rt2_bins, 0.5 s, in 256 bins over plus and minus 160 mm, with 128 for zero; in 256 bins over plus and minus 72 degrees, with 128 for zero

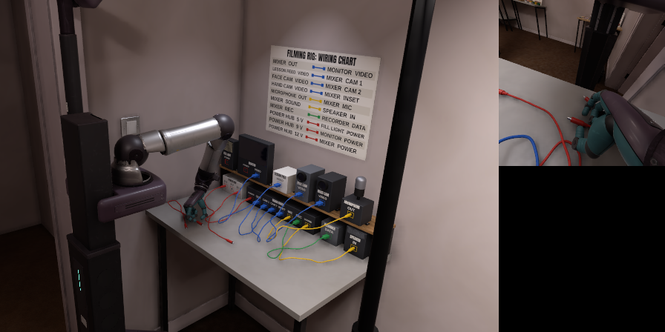R 380 38 9, -1 -41 -91, -100 2 0, 11, tips 17 28 107, 18 66 108, 6 43 74, -10 40 66, -21 39 59. Base. Camera -597 -1245 858, 66 67 -34, 72 -69 5

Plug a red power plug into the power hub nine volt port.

0 128 128 123 128 128 128 226 128 128 128 128 128 128 128 128 128 128 128 128 128 128 128 128 128 128
